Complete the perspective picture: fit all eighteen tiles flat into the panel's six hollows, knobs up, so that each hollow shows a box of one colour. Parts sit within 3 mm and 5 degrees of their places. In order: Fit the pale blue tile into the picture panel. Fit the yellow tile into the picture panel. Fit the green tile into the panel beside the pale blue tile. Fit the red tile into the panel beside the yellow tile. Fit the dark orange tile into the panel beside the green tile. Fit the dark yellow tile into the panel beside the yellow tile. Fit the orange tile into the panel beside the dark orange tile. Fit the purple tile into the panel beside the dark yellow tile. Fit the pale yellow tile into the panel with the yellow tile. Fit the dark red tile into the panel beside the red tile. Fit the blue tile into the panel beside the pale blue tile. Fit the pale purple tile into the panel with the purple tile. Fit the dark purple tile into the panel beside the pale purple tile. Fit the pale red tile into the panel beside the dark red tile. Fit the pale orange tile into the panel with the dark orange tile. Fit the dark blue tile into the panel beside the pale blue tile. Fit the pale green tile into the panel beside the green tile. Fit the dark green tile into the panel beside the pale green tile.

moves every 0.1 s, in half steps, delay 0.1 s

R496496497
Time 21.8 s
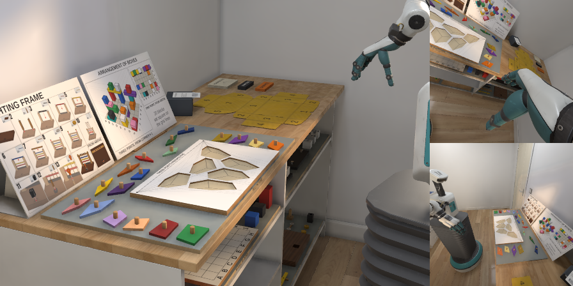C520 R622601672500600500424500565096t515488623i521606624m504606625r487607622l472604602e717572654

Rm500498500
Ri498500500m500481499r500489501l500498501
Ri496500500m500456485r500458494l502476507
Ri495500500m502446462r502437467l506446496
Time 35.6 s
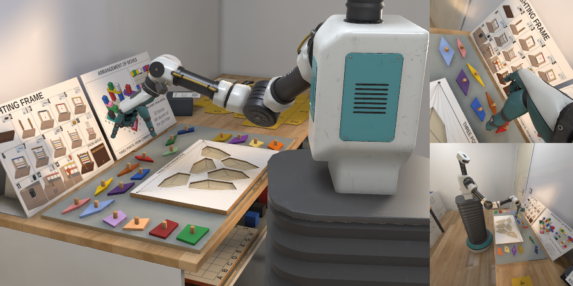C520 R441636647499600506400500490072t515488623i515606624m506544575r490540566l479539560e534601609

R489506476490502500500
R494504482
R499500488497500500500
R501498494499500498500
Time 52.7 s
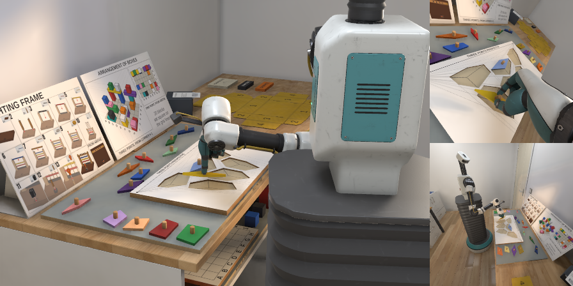C520 R496652621491600501504500600001t515535624i517557625m507545563r489543556l478542551e577623591

R513508497499508498500
R503502498
hold
hold
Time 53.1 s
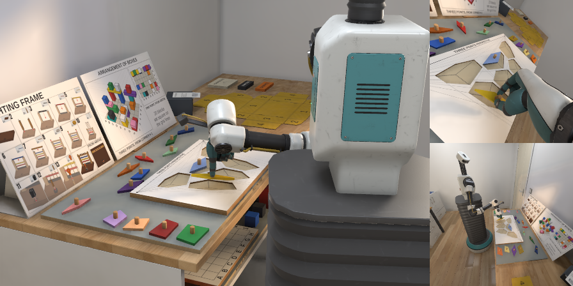C520 R501653620491600501513500599001t515535624i517557625m507545563r489543556l478542551e580622591

hold
R498498497
R495500497
hold
R496498498
hold
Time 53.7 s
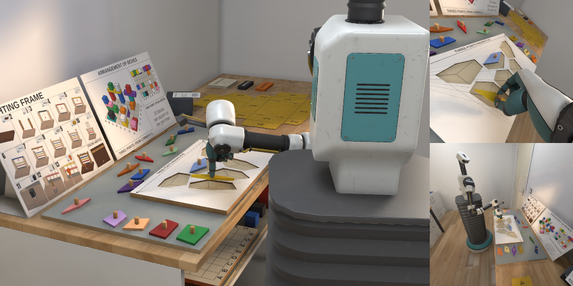C520 R500654620491600501513500599001t515535624i517557625m507545563r489543556l478542551e580623590

Rt502507498
R499498498500502500500
R499500498498508501500
R500504497498514501500
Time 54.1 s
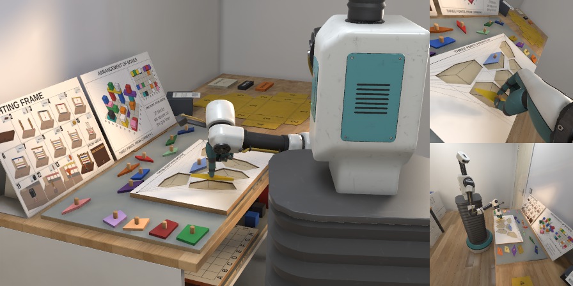C520 R500654621491600501514501599001t516535624i517557625m507545563r489543556l478542551e580623590

R500516497
R500528497
R499528498
R499522498
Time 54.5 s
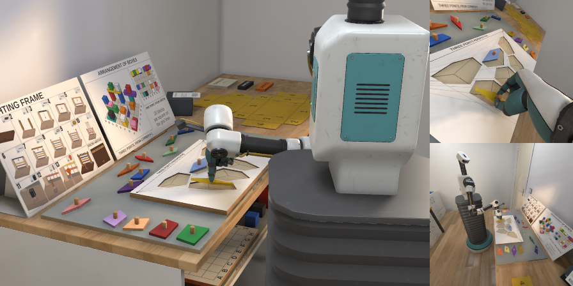C520 R500658620491600500519501598001t516535624i517557625m507545563r489543556l478542551e579625588

R499510496
R501504494
R498502494500500497500
R495504497501502492500
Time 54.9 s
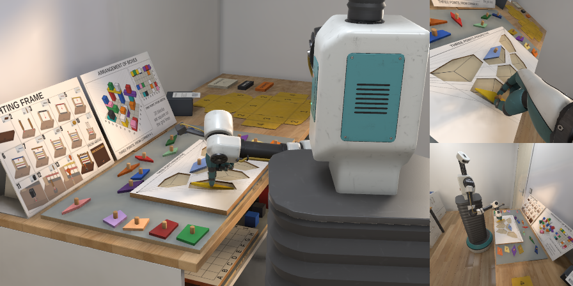C520 R500661620491600501519501598001t516535624i517557625m507545563r489543556l478542551e579626586

R493504498503500488500
R493504498503500488500
R495504494501500492500
hold
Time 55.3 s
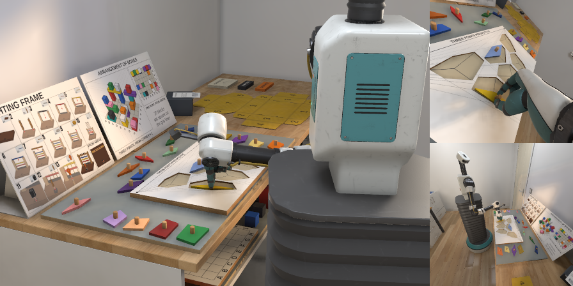C520 R500662620498600502519499598001t516535624i517557625m507545563r489543556l478542551e574628582

R499498496502500499500
hold
hold
hold
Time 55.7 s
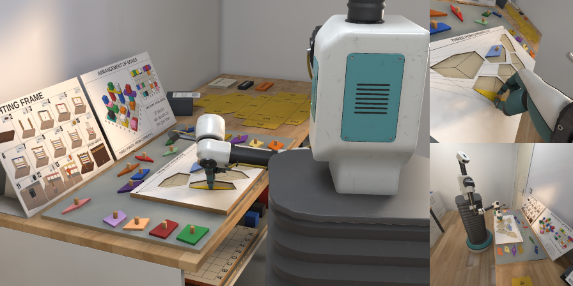C520 R499662619499600502519498598002t515534624i516558625m507545563r489543556l478542551e573629580

Rt500503499i500497499
Rt501500500i500499500
Rt500498500i500502500
R500494497t500496500i500504500
R499478498t500491500i500510500m500500502r500499502l500499501
R498462497500498500500i499510500m500501504r500498506l501497503
R496458488500488500500i499506500m500499506r500499505l501498506
R496466475500474500500i499502500m499500506l501498505
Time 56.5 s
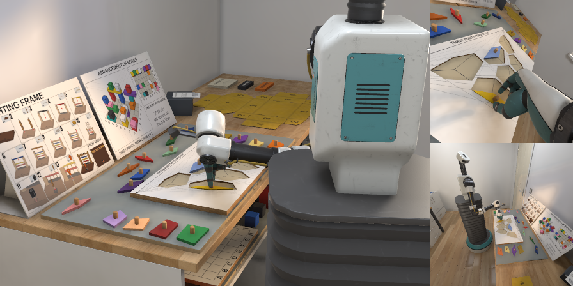C520 R499659619499600502519498598014t516527624i516567625m507545565r490541558l478541552e573629582

R493478462500456500500t499499500m499499505r500500502l500500502
R490490449500442500500m500499504r500500502l500500502
R487498439499432498500m500499503
R487498434499426498500m500500502r500500502
